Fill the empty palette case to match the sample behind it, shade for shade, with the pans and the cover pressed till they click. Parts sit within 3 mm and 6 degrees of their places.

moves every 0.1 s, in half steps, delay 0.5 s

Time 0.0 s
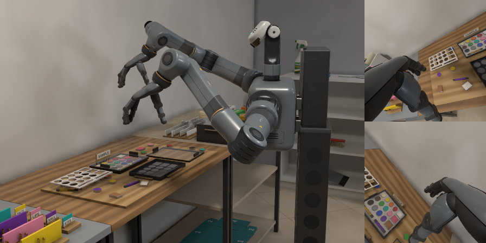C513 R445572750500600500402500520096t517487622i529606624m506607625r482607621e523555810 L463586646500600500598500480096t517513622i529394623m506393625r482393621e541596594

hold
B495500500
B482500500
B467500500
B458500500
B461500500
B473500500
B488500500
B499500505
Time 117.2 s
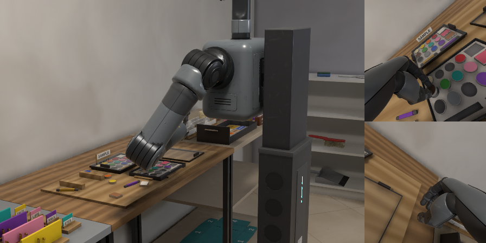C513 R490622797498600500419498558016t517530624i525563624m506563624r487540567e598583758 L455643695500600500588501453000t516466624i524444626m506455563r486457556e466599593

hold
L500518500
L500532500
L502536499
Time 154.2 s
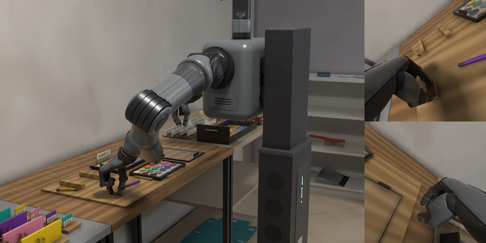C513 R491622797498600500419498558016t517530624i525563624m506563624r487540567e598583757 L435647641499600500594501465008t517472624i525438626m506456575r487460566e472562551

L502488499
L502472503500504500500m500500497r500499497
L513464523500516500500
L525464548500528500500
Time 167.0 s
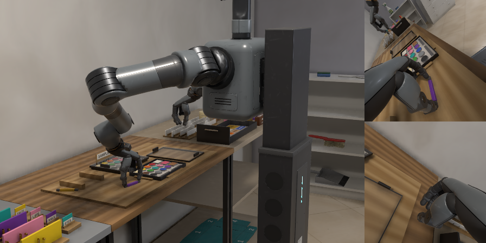C513 R491622797498600500419498558016t517530624i525563624m506563624r487540567e598583758 L444647673500600501450500414037t517491624i527419625m506456569r487460561e442550581

L529464533500494500500m500499499r500499499
L547470553500492500500
L561486570500492500500
L570496579500490500500
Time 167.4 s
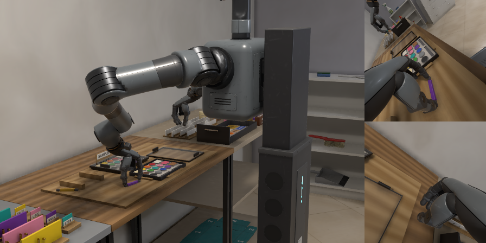C513 R490622797498600500419498558016t517530624i525563624m506563624r487540567e598583758 L445646673500600501450501414036t516490624i527418625m506456566r487459558e442549581

L571498580500490500500
L570498579503490501500
L570498579503488501500
L572500579500488500500
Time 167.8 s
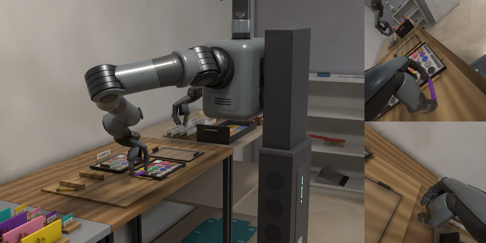C513 R490622797498600500419498558016t517530624i525563624m506563624r487540567e598583758 L452639681500600500454500411036t516489624i527418626m506455564r487458557e441548583

L571500580500490500500
L560506568503492501500
L541518547503494501500
L523520523502496499500
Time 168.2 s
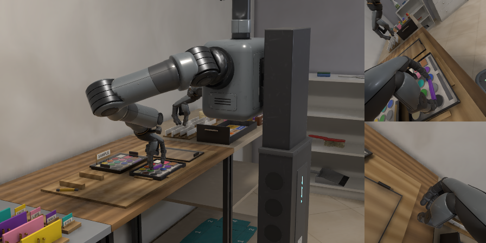C513 R490622797498600500419498558016t517530624i525563624m506563624r487540567e598583758 L468639699501600500460500408036t516489624i527418626m506455564r487458557e439560594

L509512506
L500502500
hold
hold
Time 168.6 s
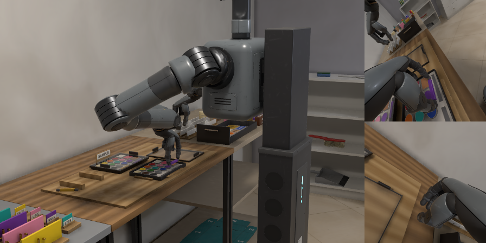C513 R490622797498600500419498558016t517530624i525563624m506563624r487540567e598583758 L482640715501600500466500406036t516489624i527418626m506455564r487458557e442574609

L499508498500498500500
L496516498500496500500
L498514497
L499508498
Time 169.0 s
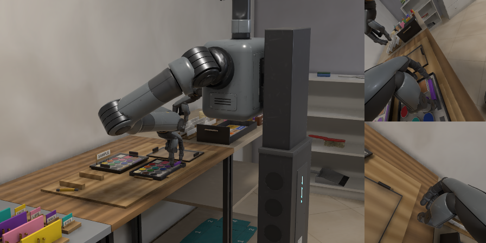C513 R490622797498600500419498558016t517530624i525563624m506563624r487540567e598583758 L484643717501600500467501406036t516489624i527418626m506455564r487458557e444578612

L500506500
L500508500
L500508500
hold
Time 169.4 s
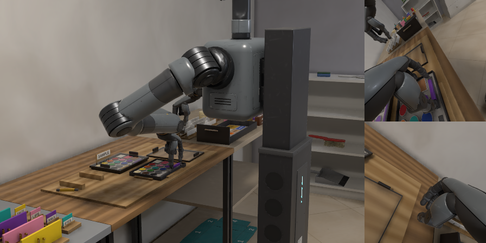C513 R490622797498600500419498558016t517530624i525563624m506563624r487540567e598583758 L484644717501600500469501405036t516489624i527418626m506455564r487458557e445579612

hold
L500498500r500499500
Lt501495500i500504499m500500502r500500502
L500498500t501502500i500498499m500501507r500502506
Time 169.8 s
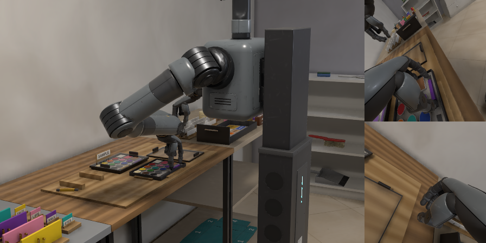C513 R490622797498600500419498558016t517530624i525563624m506563624r487540567e598583758 L483646716501600500469501405036t516489624i527418626m506455564r487458557e445580611

Lt501507500i501494500m500500508r500501507
L500496500t501508500i501493500
L500496500t500506500m500500505r500501505
L500490500t500502500i500498500
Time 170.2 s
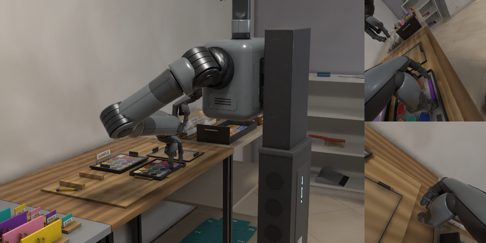C513 R490622797498600500419498558016t517530624i525563624m506563624r487540567e598583758 L483646716501600500469501405036t516489624i527418626m506455564r486457557e446580612

L498484497500498500500
L479478487500486500500e496490479
L462476475500472500500
L448484465500466500500
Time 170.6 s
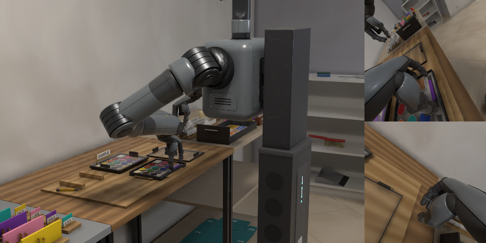C513 R490622797498600500419498558016t517530624i525563624m506563624r487540567e598583758 L483646716501600501469501405045t517496624i527412625m506455572r487459564e445580612

L443494461500464500500
L441498462500462500500
L441500462500462500500
L441502462500464500500
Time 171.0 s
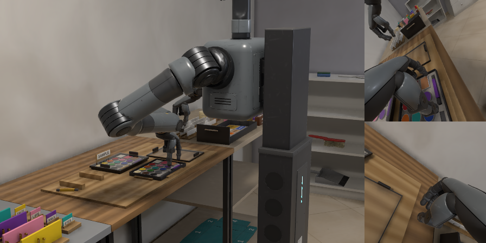C513 R490622797498600500419498558016t517530624i525563624m506563624r487540567e598583758 L480642715501600501476501403047t517497624i527411625m506456575r487460567e445578609

L441502462498464501500
L443500461498464501500
L443500461500464500500e512494463
L441500462500462500500
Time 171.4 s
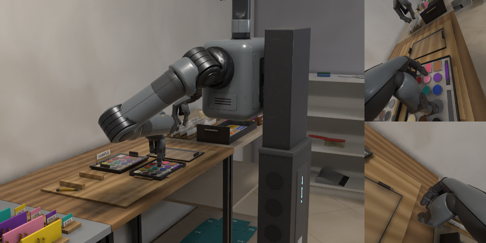C513 R490622797498600500419498558016t517530624i525563624m506563624r487540567e598583758 L468640706501600501504501400047t517497624i527411625m506456575r487460567e447579597

L441500462500462500500
L440502461498464501500
L441502462498464501500
L441500462500464500500
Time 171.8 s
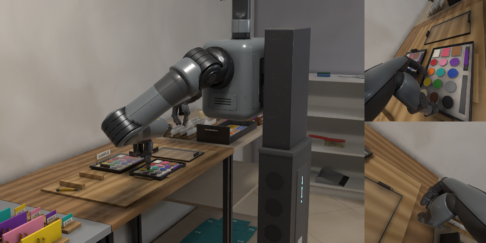C513 R490622797498600500419498558016t517530624i525563624m506563624r487540567e598583757 L455640698501600501531500405047t517497624i527411625m506456575r487460567e451580587

L443500461500464500500
L442500460499464503500
L443502461499464503500e505494489
L441500462500464500500
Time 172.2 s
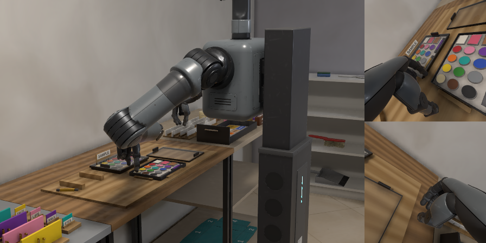C513 R490622797498600500419498558016t517530624i525563624m506563624r487540567e598583758 L443640690501600501554500416047t517497624i527411625m506456575r487460567e454579580

L441500462500462500500
L443502461498464501500
L441500462498464501500
L441500462500464500500
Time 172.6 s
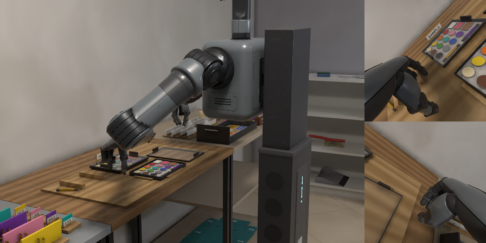C513 R490622797498600500419498558016t517530624i525563624m506563624r487540567e598583758 L429640681500600501577501436047t517497624i527411625m506456575r487460567e456579576

L443502461500464500500
L443502461498464501500e494500506
L444500463498464501500e492500510
L441500462500462500500e493502512
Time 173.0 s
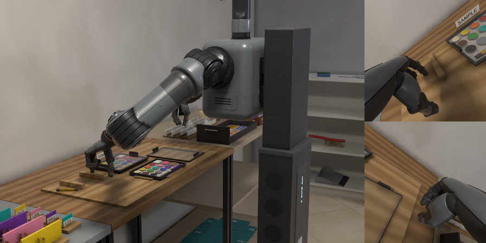C513 R490622797498600500419498558016t517530624i525563624m506563624r487540567e598583757 L416640672500600501592501460047t517497624i527411625m506456575r487460567e457578574

L444502463500464500500
L453506469498472501500
L466512477498480501500
L482510488500490500500
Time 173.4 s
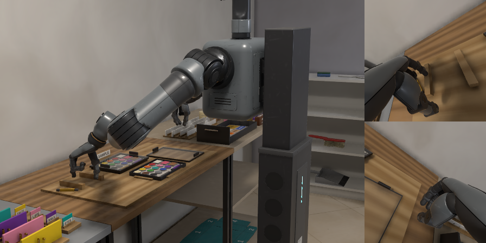C513 R490622797498600500419498558016t517530624i525563624m506563624r487540567e598583757 L403641664499600500599501487047t517497624i527411625m506456575r487460567e457579575

hold
hold
hold
hold
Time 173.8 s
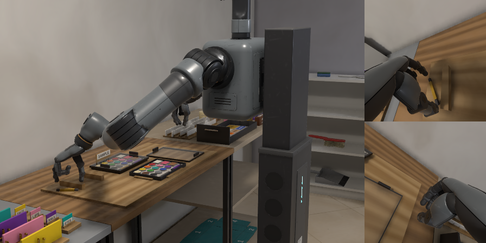C513 R490622797498600500419498558016t517530624i525563624m506563624r487540567e598583757 L391641657499600500599501511047t517497624i527411625m506456575r487460567e456580578

L498514501
L498526501
L500526500
L499518498
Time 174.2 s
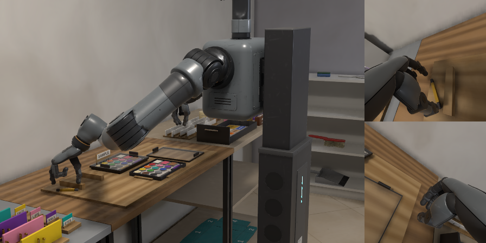C513 R490622797498600500419498558016t517530624i525563624m506563624r487540567e598583757 L390642656499600500599501514047t517497624i527411625m506456575r487460567e456580579

L500510500
hold
hold
hold
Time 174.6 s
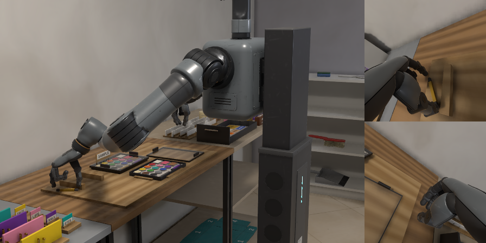C513 R490622797498600500419498558016t517530624i525563624m506563624r487540567e598583757 L390646656500600500599500514047t517497624i527411625m506456575r487460567e456581580

Lt500495500i500504500
hold
Li500504500
Lt500495500i500499500
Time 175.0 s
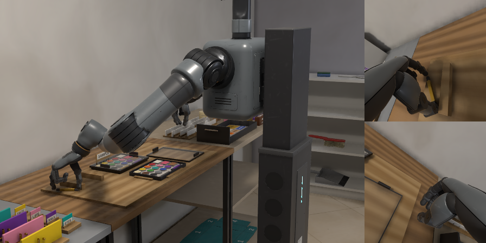C513 R491622797498600500419498558016t517530624i525563624m506563624r487540567e598583757 L390647656499600501599500514047t517497623i527411625m506456575r487460567e456582580

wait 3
Lt501495500
hold
Lt501499501i500501500
Lt501495501i500505500m500500499r500500499
Lt501493500i500507500m500500497r500500497
hold
Lt501492500m500500497r500500497
Lt500493500i499506500m500500497r500500497
Lt500492500i499506500m500500497r500500497
Lt501491500i500506500m500500497r500500497
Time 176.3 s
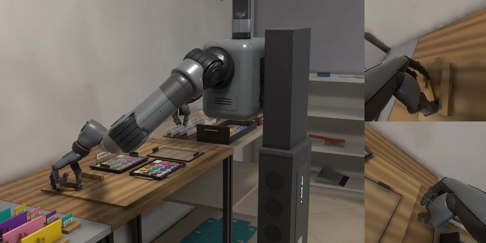C513 R491622797498600500419498558016t517530624i525563624m506563624r487540567e598583757 L390647656500600501599500514044t517495624i527413625m506456574r487460566e456582580

L499504498t501491500i500506500m500500497
L499502498m500500497r500499498
L499486498m500500497r500499498
L501464497
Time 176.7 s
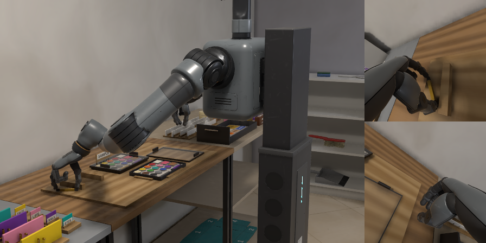C513 R491622797498600500419498558016t517530624i525563624m506563624r487540567e598583757 L390647656499600501599501514038t517491623i527416625m506456571r487460563e456582580

L509456503500508500500m500499498r500499498
L528464513498522501500e497476478
L542478520500532500500e500478476
L549490523500536500500m500500499r500499499e506484477
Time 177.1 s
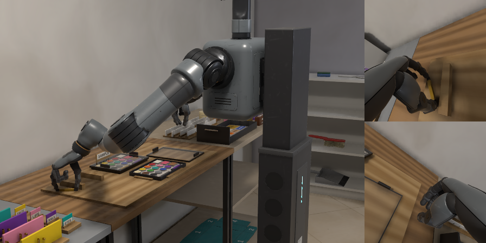C513 R491622797498600500419498558016t517530624i525563624m506563624r487540567e598583757 L390647656499600501599501514036t516490624i527418625m506456567r487460560e456582580

L553498525500536500500e508490480
L551500526500536500500e505488482
L551500526502536499500
L553500525502536499500
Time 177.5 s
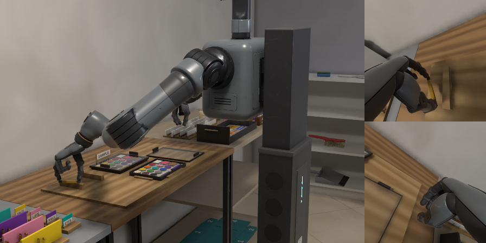C513 R490622797498600500419498558016t517530624i525563624m506563624r487540567e598583758 L394639658499600500600501503036t516489624i527417625m506455564r487458557e456579577

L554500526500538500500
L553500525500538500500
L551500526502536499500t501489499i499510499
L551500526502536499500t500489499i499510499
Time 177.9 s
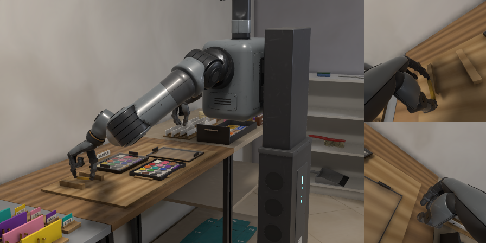C513 R490622797498600500419498558016t517530624i525563624m506563624r487540567e598583758 L405638663499600500597501475036t516489624i527417625m506455563r486457556e457576572

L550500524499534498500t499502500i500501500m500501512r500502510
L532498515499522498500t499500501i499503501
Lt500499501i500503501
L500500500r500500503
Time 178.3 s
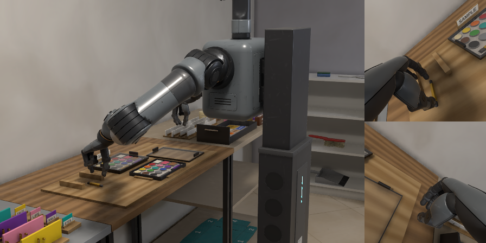C513 R490622797498600500419498558016t517530624i525563624m506563624r487540567e598583758 L417638669499600501586501449026t517482623i526423625m506455563r486457556e458574569

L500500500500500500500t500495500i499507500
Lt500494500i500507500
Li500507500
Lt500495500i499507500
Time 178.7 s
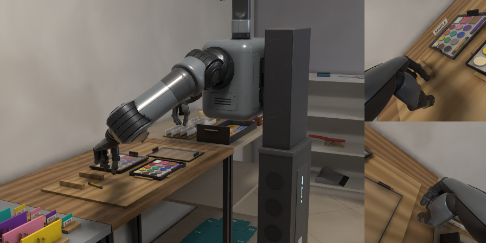C513 R490622797498600500419498558016t517530624i525563624m506563624r487540567e598583758 L425638673500600500574500433019t517479624i526429625m506457574r487460565e458572569

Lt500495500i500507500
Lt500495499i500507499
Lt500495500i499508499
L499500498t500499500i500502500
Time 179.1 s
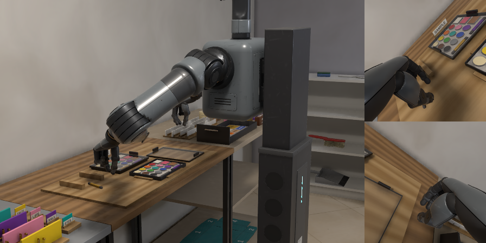C513 R490622797498600500419498558016t517530624i525563624m506563624r487540567e598583758 L426638673500600500574500433009t517472624i525437626m506456575r487460567e458572569

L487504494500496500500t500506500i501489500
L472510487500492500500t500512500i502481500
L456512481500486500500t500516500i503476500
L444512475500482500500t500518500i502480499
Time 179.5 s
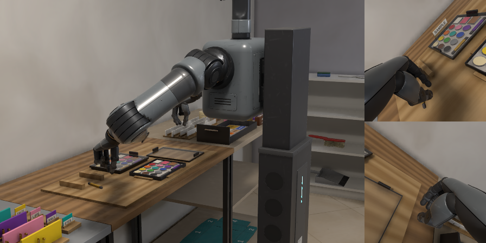C513 R490622797498600500419498558016t517530624i525563624m506563624r487540567e598583758 L425638673500600500574500433000t517467624i524446625m506456575r487460567e458572569

L452514479500484500500t500518500i502483499
L468514485500490500500t500513500
L484510494500494500500
hold
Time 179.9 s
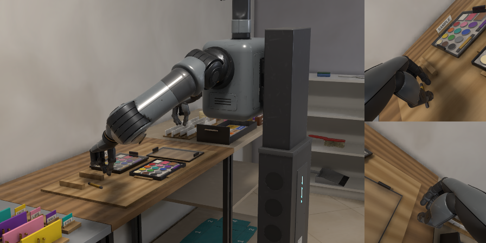C513 R490622797498600500419498558016t517530624i525563624m506563624r487540567e598583758 L422639672500600500576500435006t517471624i525439626m506456575r487460567e458572569

L500500500
hold
hold
L500512500
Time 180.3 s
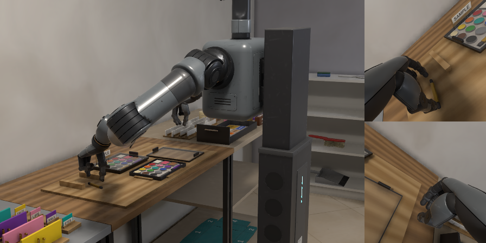C513 R490622797498600500419498558016t517530624i525563624m506563624r487540567e598583758 L412642667500600500583500444040t517492624i527415625m506456575r487460567e458573569

L500524500
L501526502
L501520502
L500512500
hold
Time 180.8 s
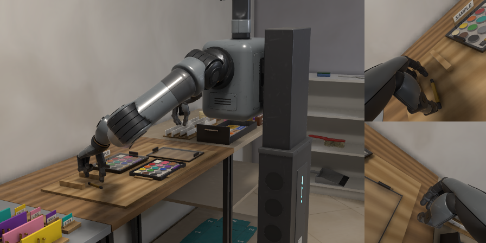C513 R490622797498600500419498558016t517530624i525563624m506563624r487540567e598583758 L412643667500600500583500445043t517494624i527414625m506456575r487460567e458573569

hold
hold
Lt500497500
Lt500496500
